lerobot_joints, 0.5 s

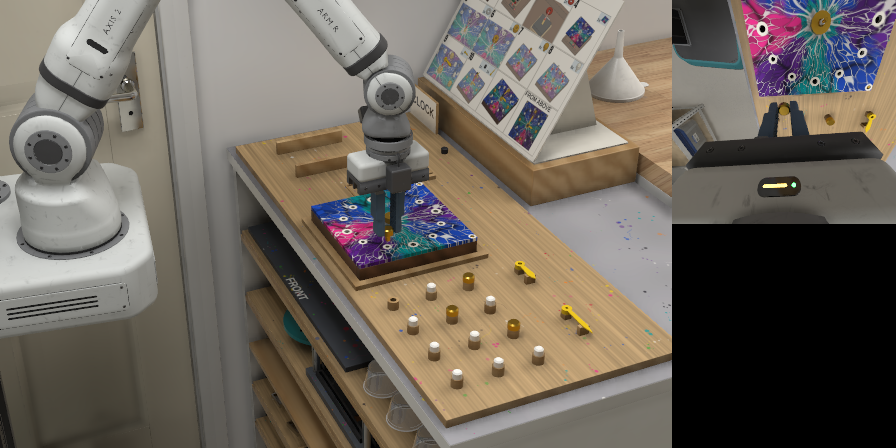R joints 14 27 116 -1 38 66, 514 -117 107, -1 0 -100, 99 17 -1, 16. Torso joints 555. Base. Camera 115 -1494 952, 20 84 -51, 97 -24 -2
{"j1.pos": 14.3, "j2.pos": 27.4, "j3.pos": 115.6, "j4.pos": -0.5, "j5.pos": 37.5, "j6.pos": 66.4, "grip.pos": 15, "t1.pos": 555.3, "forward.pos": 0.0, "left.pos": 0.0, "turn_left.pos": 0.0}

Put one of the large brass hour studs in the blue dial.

{"j1.pos": -1.9, "j2.pos": 28.1, "j3.pos": 114.7, "j4.pos": 0.2, "j5.pos": 37.7, "j6.pos": 82.0, "grip.pos": 0, "t1.pos": 555.4, "forward.pos": 0.1, "left.pos": 0.0, "turn_left.pos": 0.0}
